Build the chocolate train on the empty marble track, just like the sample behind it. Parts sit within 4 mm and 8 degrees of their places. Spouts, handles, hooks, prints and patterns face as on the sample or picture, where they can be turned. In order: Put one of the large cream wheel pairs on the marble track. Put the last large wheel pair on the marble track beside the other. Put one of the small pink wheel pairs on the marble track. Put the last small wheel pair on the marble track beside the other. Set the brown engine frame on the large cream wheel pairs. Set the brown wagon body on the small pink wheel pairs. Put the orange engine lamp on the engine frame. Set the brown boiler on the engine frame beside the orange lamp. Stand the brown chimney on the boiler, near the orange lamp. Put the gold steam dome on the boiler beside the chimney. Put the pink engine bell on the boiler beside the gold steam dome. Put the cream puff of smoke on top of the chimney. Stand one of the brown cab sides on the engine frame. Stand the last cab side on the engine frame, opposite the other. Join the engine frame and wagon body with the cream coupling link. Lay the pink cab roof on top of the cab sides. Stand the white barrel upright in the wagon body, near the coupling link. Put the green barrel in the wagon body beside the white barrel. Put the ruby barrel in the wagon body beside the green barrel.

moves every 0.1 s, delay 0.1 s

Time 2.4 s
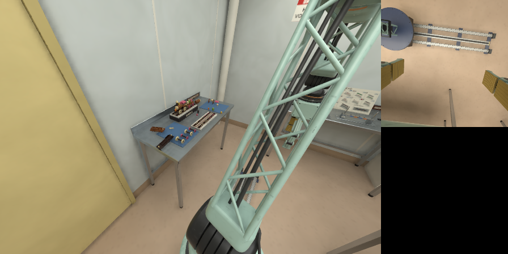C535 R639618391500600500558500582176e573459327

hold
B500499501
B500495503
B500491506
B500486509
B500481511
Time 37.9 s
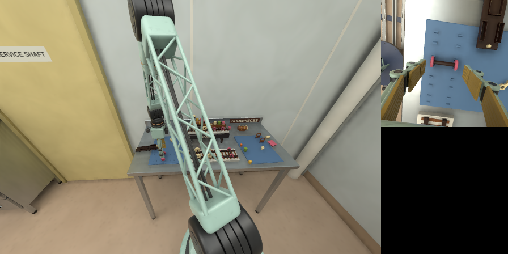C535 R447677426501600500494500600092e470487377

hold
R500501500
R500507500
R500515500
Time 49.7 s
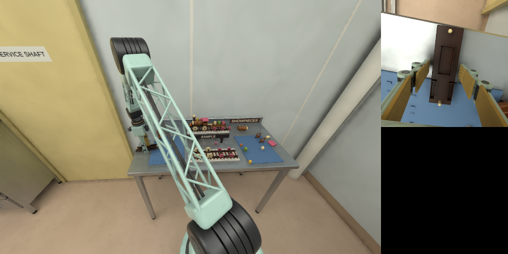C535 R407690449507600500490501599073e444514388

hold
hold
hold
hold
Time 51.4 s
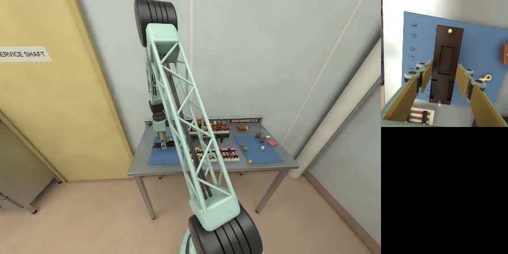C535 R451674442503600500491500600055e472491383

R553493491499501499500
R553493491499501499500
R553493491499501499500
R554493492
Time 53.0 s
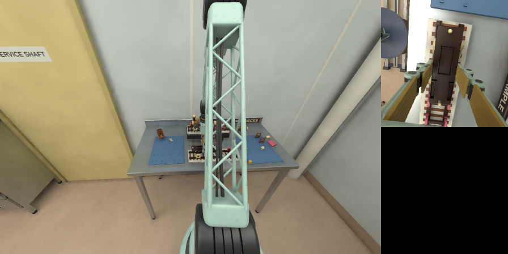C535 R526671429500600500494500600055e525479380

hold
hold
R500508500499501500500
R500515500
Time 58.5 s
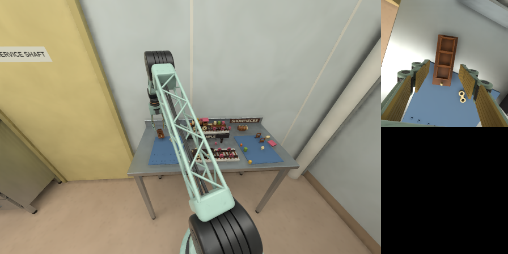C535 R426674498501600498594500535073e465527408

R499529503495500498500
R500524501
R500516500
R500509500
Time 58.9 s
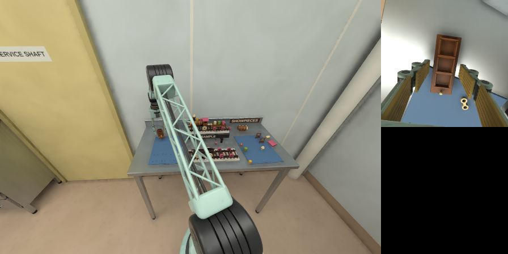C535 R426686499504599490594500535073e462541415

R500503500
hold
hold
R500500500500500500479
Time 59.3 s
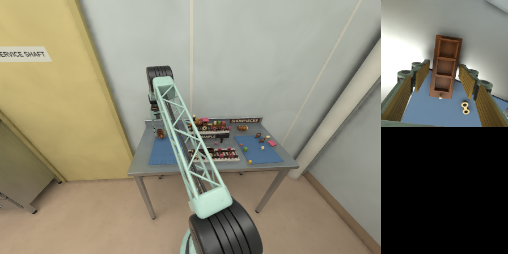C535 R426689499504599491594500535073e462542415

hold
R500500500
hold
hold
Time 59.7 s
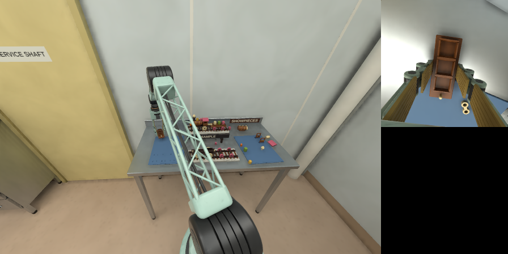C535 R426689499504599491594500535056e462542415

R500500500500500500494
hold
hold
R500493500
R501484500500501500500
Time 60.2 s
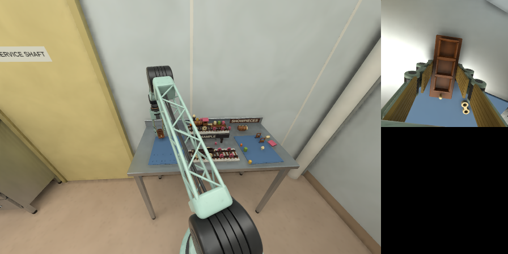C535 R426689499504599490594500535056e462542415

R504470498500502500500
R510462495500504500500
R522460489500508500500
R533464485500512500500
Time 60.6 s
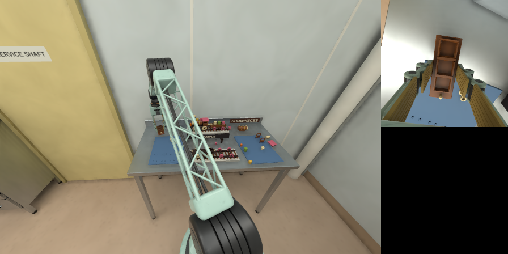C535 R429675498503600492595500530056e465533412

R542475481499515500500
R546484478498516500500
R549493478499517500500
R549497477499518499500
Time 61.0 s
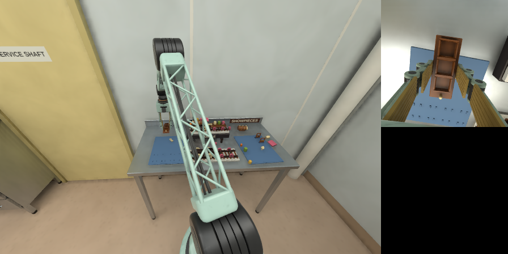C535 R448666489500600493600501508056e477514405

R549499477499518499500
R549500477499518498500
R550499477499518498500
R549500478499518499500
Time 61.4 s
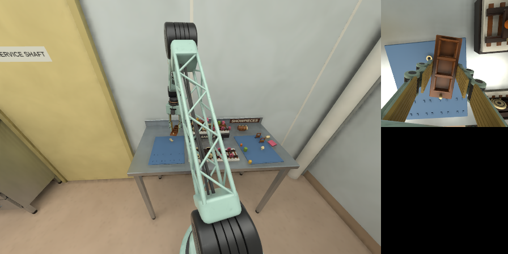C535 R469666479498600494598501479056e490503400

R549500477499518499500
R549500477499518498500
R549499477499518498500
R549499478499517498500
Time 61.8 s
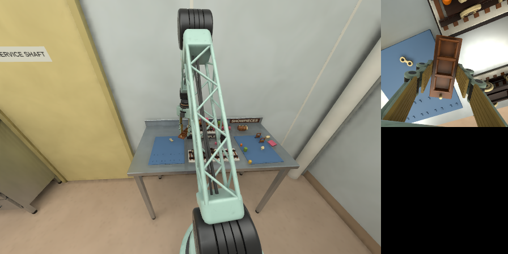C535 R491666469496600496588501453056e504494395

R549499477499517498500
R549500478500518498500
R549500477500518498500
R550500478499518498500
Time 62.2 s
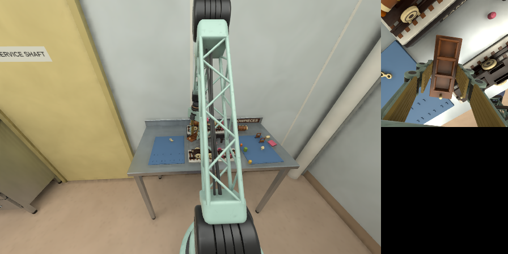C535 R513666459496600498572502430056e517488390

R549499478499518498500
R549500478499518498500
R549500477499518498500
R550500478499517498500
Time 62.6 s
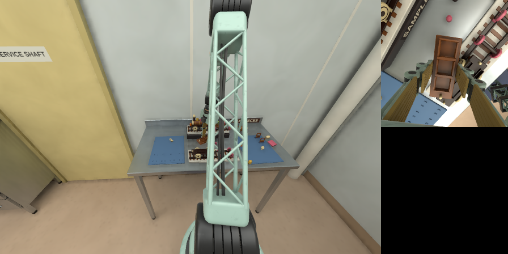C535 R535666449495600499549501413056e530484385

R550501478499517497500
R549502478499518497500
R547504479499517497500
R544507480499516498500
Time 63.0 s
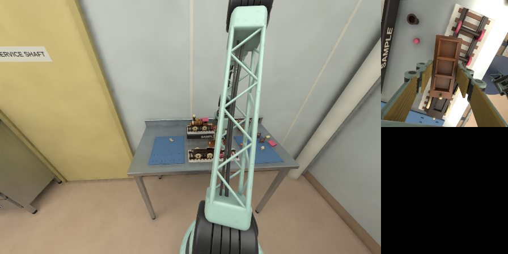C535 R556667439497600500524501403056e544481380

R535510484499513498500
R525512488499509498500
R514511494
R506509499500501498500
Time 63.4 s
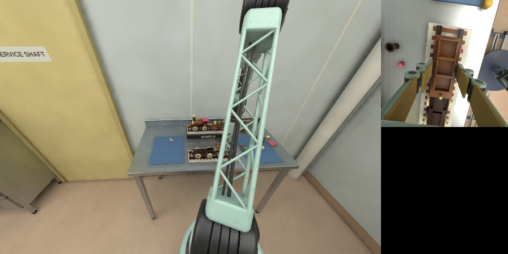C535 R570671432497600500506500400055e554482379

hold
R500501501500500499500
hold
hold
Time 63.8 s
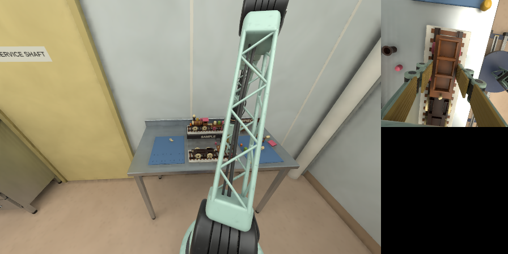C535 R571673432499600500506500400055e555484380

R500499500
R500500500
R500506500
R500512500
R500514500
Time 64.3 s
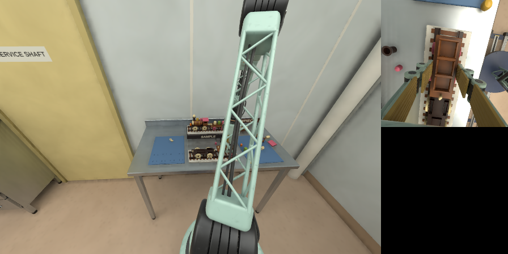C535 R571674432499600500506500400055e555485381

R500513500
R500510500
R500507500
hold
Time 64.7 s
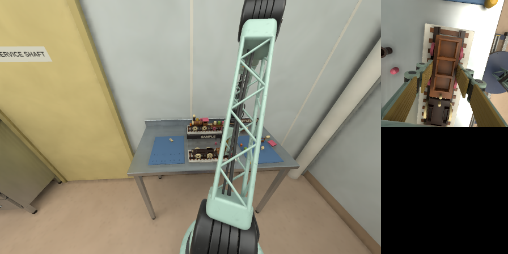C535 R571680432499600500506500400056e556489385

hold
hold
R500500500500500500513
hold
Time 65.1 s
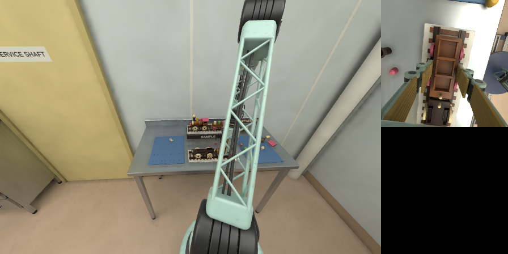C535 R571681432499600500506500400055e557489385

hold
hold
hold
hold
R500495500
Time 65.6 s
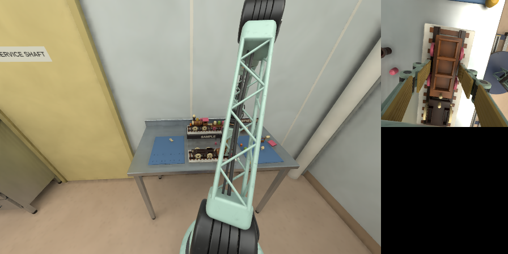C535 R571681432499600500506500400069e557489385

R502488501500501500500
R510481506500504500500
R519477512500507500500
R529480519499510500500
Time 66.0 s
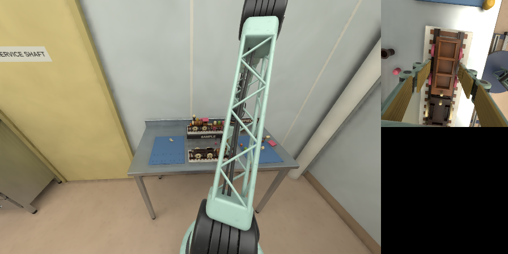C535 R573676433499600500503500400069e557486382

R536486523499513500500
R541492526500515500500
R542496527501515499500
R542500527501515499500
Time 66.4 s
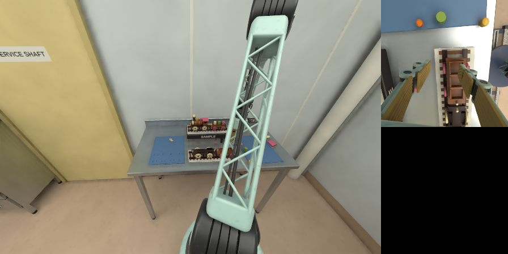C535 R588669443498600499485499401069e564487381

R541504527500515498500
R539508524501514498500
R533512522501512498500
R524516515501508498500
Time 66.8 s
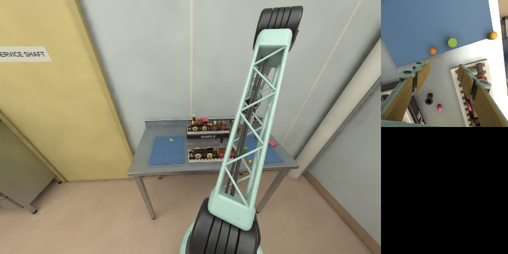C535 R605670454498600499463498407069e574496386

R514518509502504498500
R506513504502502498500
R502508502
R500504501
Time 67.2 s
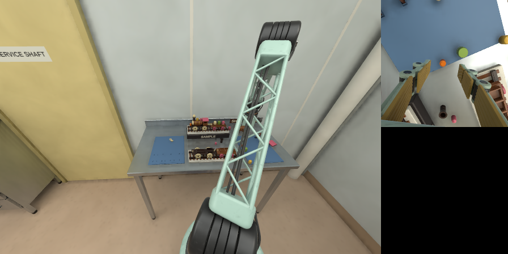C535 R613677459499600499455499411069e578503390

hold
hold
hold
R500508500500500500465
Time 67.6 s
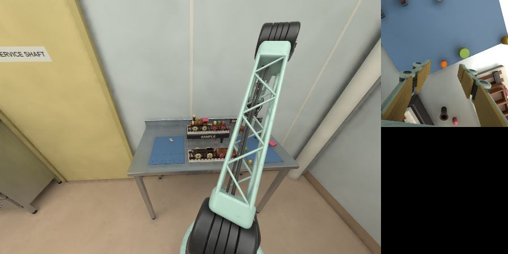C535 R613678459500600500455500411069e578503391

R500516501
R501523502
R500524501
R500519500
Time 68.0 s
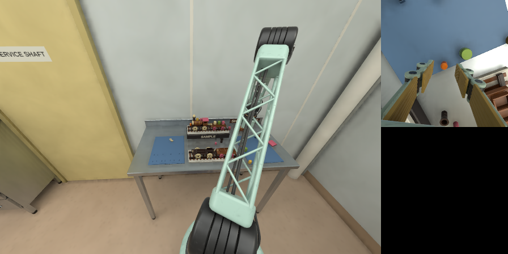C535 R613684459500600499455499411047e580507393

R500512500
hold
hold
hold
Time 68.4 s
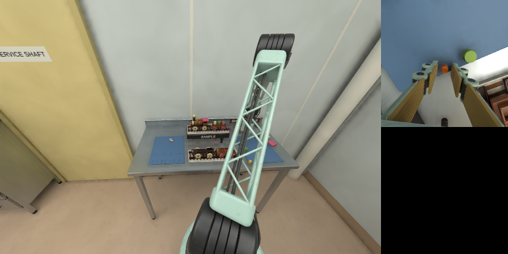C535 R613690459500600500455499411034e581511396

hold
R500500500500500500479
hold
hold
hold
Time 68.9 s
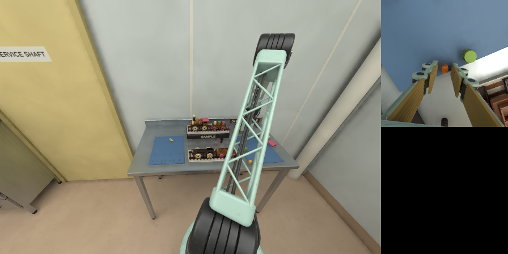C535 R613689459500600500455500411030e581511396

hold
hold
hold
R500500500500500500494
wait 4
R500494500
R498486499
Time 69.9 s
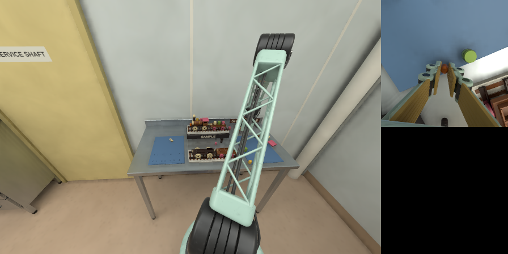C535 R613689459500600500455500411017e581511396

R491475497500499500500
R483469495500498500500
R470470492499496500500
R459476489499494500500
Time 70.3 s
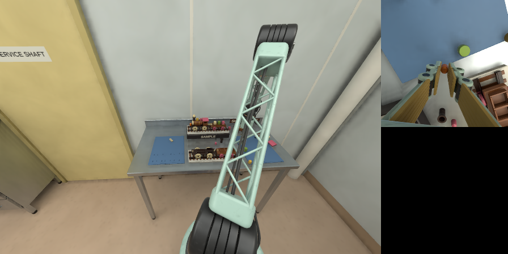C535 R609680458500600501456501410017e577503391

R453484487499493501500
R450489485498493501500
R450494486498493502500
R449496486498493502500
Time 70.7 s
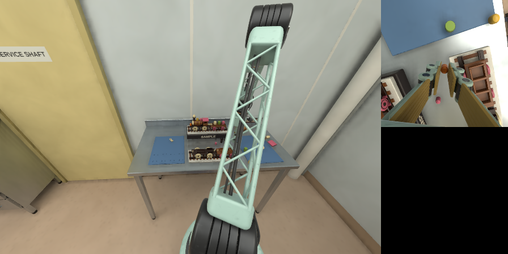C535 R589671453501600501465502406017e563492386

R450495486499493502500
R449496485499493501500
R449496485499493501500
R449496485499493502500
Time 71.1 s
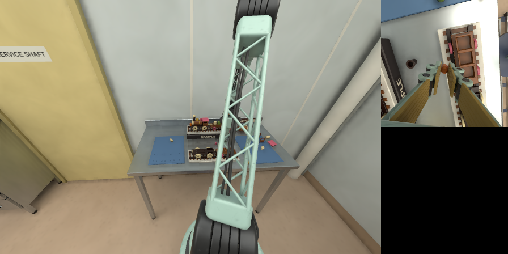C535 R567669446501600501475501403017e549486384

R450495486499493502500
R450495486499493502500
R449496486499493502500
R449496486499493502500
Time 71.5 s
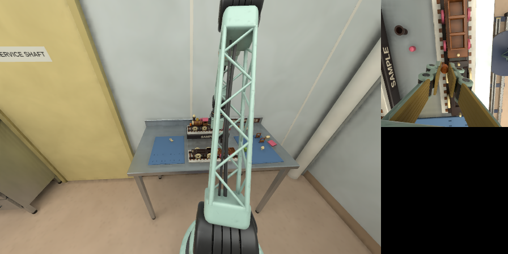C535 R545667440502600501486501401017e535480380

R449497486499493502500
R449499486499493502500
R451501486499493502500
R455504488499494502500
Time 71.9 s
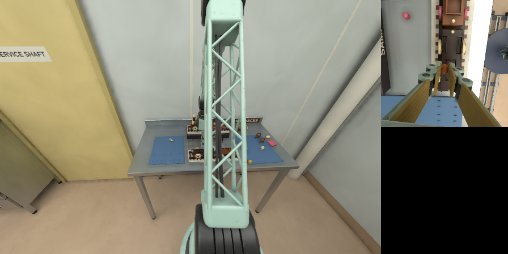C535 R522666433502600501497501400017e521477377

R464508490499495502500
R474511493499496502500
R486510497
R495508500
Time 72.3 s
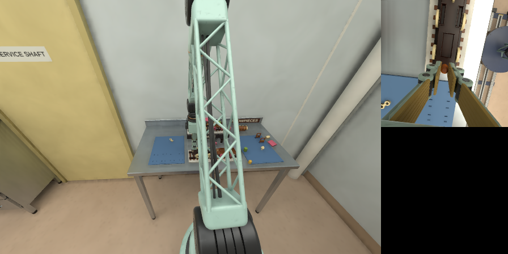C535 R506669429501600500505500400017e511478378

R499504500
hold
hold
R500505500
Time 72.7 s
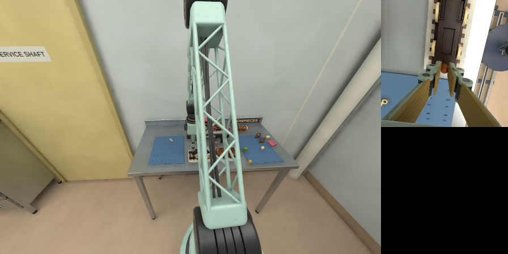C535 R505671428500600500505500400017e510479379

R500510500
R500511501
R500509500
R500507500
